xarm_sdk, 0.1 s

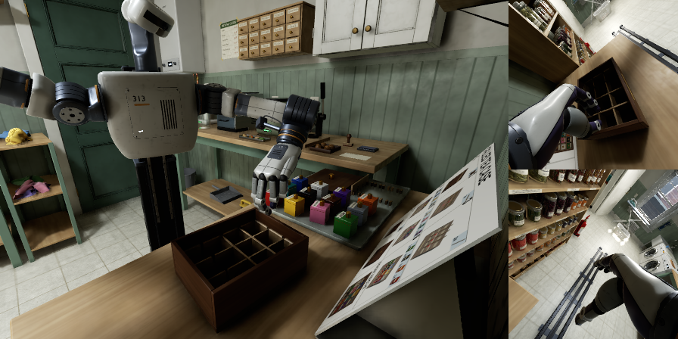R 445 -392 355, 0 0 -100, 42 -91 0, 96, tips 15 -12 123, 21 106 124, 4 106 125, -13 107 122, -28 104 102. L 578 139 130, 4 -1 -100, -35 94 -2, 15, tips 15 -32 125, 24 -62 126, 6 -62 126, -10 -40 66, -21 -39 59. Base. Camera 970 -127 376, -82 48 -32, 51 86 -1
right.set_servo_cartesian([444.5, -392.1, 354.7, -179.9, 0.0, 24.8])
right.set_gripper_position(850)
right.move_thumb(14.9, -12.0, 123.1)
right.move_index(21.1, 105.7, 124.2)
right.move_middle(4.0, 106.3, 125.3)
right.move_ring(-12.5, 106.7, 121.6)
right.move_little(-28.1, 104.4, 102.2)
left.set_servo_cartesian([577.9, 138.6, 130.4, -178.7, 1.7, -159.7])
left.set_gripper_position(133)
left.move_thumb(15.2, -31.8, 124.7)
left.move_index(24.1, -61.8, 125.6)
left.move_middle(6.1, -61.9, 125.6)
left.move_ring(-9.8, -39.9, 65.8)
left.move_little(-21.4, -38.7, 59.2)
base.move(0.0, 0.0, 0.0)

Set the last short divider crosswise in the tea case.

right.set_servo_cartesian([444.4, -392.3, 354.7, -179.9, 0.0, 24.8])
left.set_servo_cartesian([563.1, 195.8, 130.4, -178.8, 1.2, -149.7])
left.set_gripper_position(134)
left.move_thumb(15.3, -32.0, 124.8)
left.move_index(24.0, -61.9, 125.6)
left.move_middle(6.1, -62.0, 125.6)
left.move_ring(-9.9, -40.4, 66.3)
left.move_little(-21.2, -38.8, 59.2)
base.move(0.0, -0.1, 0.0)
